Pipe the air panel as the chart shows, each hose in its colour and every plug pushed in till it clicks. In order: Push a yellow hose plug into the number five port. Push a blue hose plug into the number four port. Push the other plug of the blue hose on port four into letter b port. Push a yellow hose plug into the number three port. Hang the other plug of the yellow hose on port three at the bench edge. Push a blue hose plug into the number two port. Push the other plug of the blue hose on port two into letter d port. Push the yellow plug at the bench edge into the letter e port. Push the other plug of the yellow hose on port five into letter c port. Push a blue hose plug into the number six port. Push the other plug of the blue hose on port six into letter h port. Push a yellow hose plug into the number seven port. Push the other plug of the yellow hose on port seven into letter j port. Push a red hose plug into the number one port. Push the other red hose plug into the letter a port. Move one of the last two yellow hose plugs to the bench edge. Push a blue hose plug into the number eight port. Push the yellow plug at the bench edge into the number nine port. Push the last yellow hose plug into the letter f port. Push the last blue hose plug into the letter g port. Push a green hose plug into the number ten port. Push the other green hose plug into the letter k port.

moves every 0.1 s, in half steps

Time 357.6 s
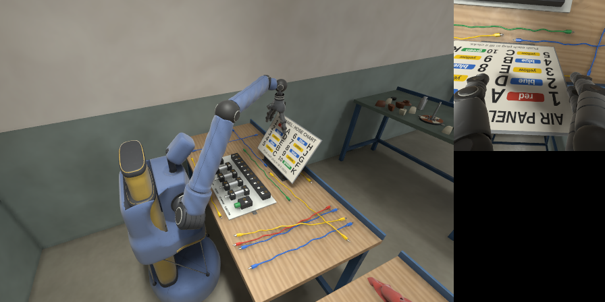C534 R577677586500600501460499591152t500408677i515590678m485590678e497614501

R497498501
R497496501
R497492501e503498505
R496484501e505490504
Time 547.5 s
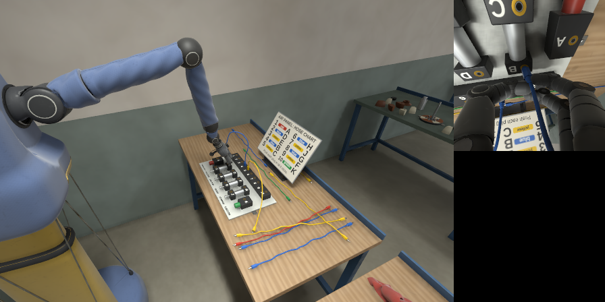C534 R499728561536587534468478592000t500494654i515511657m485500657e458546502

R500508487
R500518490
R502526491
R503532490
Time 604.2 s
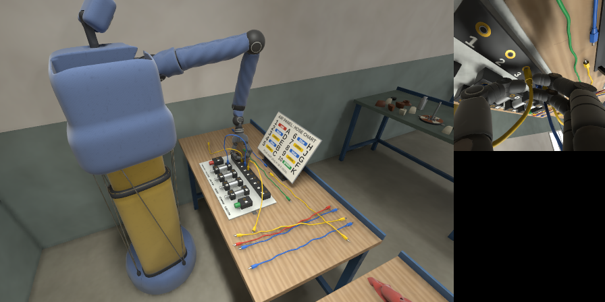C534 R520729561508587451595478478009t500482658i515514660m485513660e532549577

Ri500501500m500495500
Rm500495500
Rt500505498i500496498m500498498
Rt500513494i500489495m500492495
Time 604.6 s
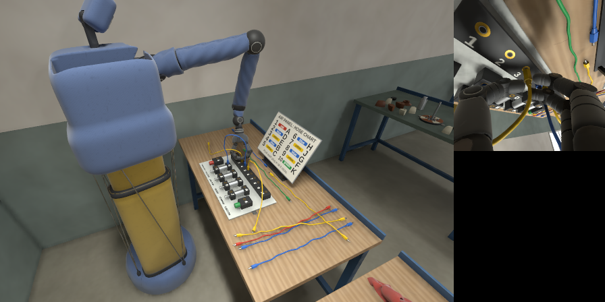C534 R520729560508587451595478478007t500482658i515514660m485508659e532549577

Rt500520488i500483491m500487491
Rt500521487i500482490m500487492
Rt500521486i500479489m500491495
Rt500521485i500478488
Rt500522485i500477488m500493497
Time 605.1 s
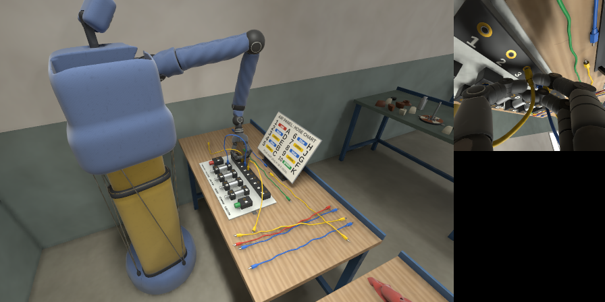C534 R520728561508587451595478478000t500486659i515514661m485498654e532549577

hold
Ri500476487m500493496
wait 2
R499502498
R499506498
R498512497
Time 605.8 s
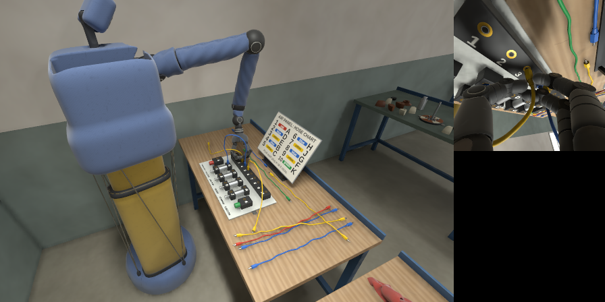C534 R520729561508587451595478478000t500486659i515515661m485497655e532549577

R498518497t500523484i500476487m500492495
R500524497e504528515
R502528496e503532518
R504524495e502530519
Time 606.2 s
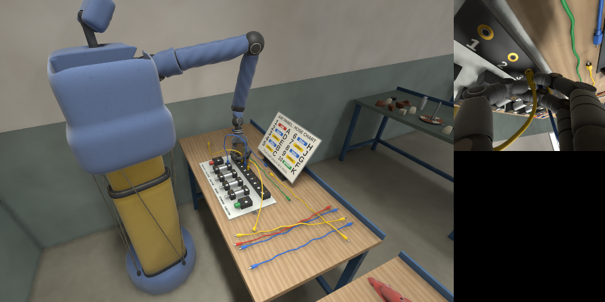C534 R519731561508587451595478478000t500487657i515516662m485497654e532551578

hold
R502514493
hold
hold
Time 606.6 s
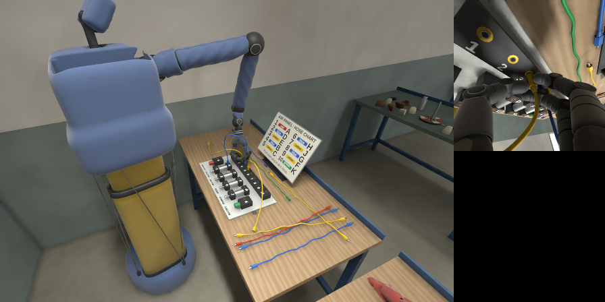C534 R519732561508587451595478478000t500487657i515516662m485497654e532552578

hold
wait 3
R499496496
R499486498
R499492496
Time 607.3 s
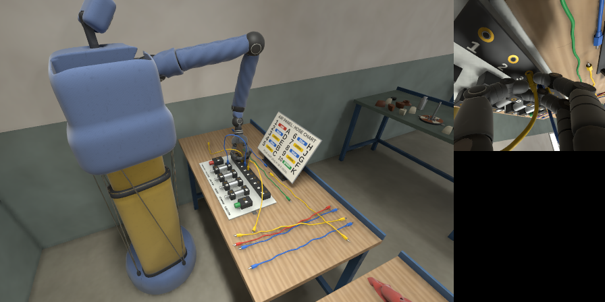C534 R519731561508587451595478478000t500488658i515516663m485497655e532551578

R498502494
R500510493
R500516493e502526513
hold
